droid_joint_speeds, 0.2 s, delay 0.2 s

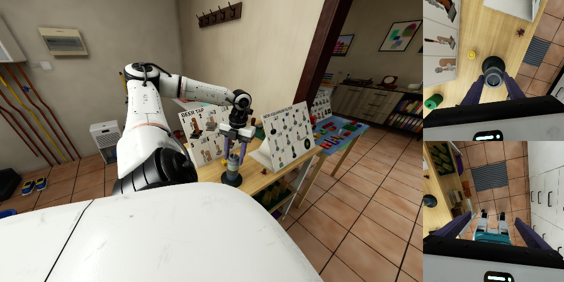R joints 137 3 -98 75 136 -97 72, 370 40 374, 0 0 -100, 0 -100 0, 128. L joints 34 112 -44 110 -76 77 -131, 297 531 126, 0 0 -100, 70 -71 0, 56. Torso joints 393. Base. Head 77 32. Camera 91 86 523, 20 82 -53, 97 -23 0

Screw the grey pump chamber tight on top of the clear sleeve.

[0.00, 0.00, 0.00, 0.00, 0.00, 0.00, 0.00, 0.00, 0.04, -0.01, -0.01, 0.00, -0.01, 0.03, -0.62, 0.48, 0.000, 0.000, 0.000, 0.00, 0.00, 0.00]
